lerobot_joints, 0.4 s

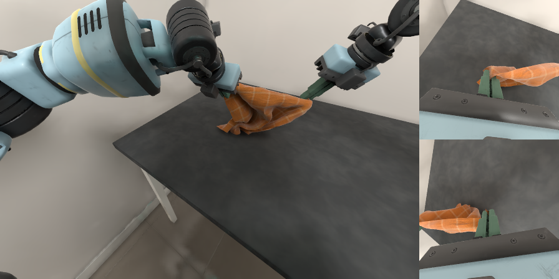R joints 147 45 -89 85 -78 77 38, 654 -230 139, 36 31 -88, 11 -95 -29, 2. L joints 141 21 -83 95 -113 71 54, 652 1 139, 65 -29 -70, -41 -91 1, 2. Torso joints 217. Base. Head 6 43. Camera 254 8 320, 73 7 -68, 10 -100 0
{"right_j1.pos": 147.1, "right_j2.pos": 45.5, "right_j3.pos": -89.2, "right_j4.pos": 85.1, "right_j5.pos": -77.9, "right_j6.pos": 76.9, "right_j7.pos": 38.1, "right_grip.pos": 2, "left_j1.pos": 140.6, "left_j2.pos": 21.4, "left_j3.pos": -83.3, "left_j4.pos": 94.6, "left_j5.pos": -112.9, "left_j6.pos": 71.2, "left_j7.pos": 53.9, "left_grip.pos": 2, "t1.pos": 217.2, "forward.pos": 0.0, "left.pos": 0.0, "turn_left.pos": 0.0, "pan.pos": 5.7, "tilt.pos": 42.9}

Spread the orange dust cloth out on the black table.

{"right_j1.pos": 147.0, "right_j2.pos": 45.4, "right_j3.pos": -89.2, "right_j4.pos": 84.9, "right_j5.pos": -77.8, "right_j6.pos": 76.9, "right_j7.pos": 37.9, "right_grip.pos": 0, "left_j1.pos": 140.6, "left_j2.pos": 21.3, "left_j3.pos": -83.4, "left_j4.pos": 94.4, "left_j5.pos": -112.9, "left_j6.pos": 71.1, "left_j7.pos": 53.8, "left_grip.pos": 0, "t1.pos": 217.2, "forward.pos": 6.8, "left.pos": -1.6, "turn_left.pos": -3.0, "pan.pos": 5.7, "tilt.pos": 42.9}
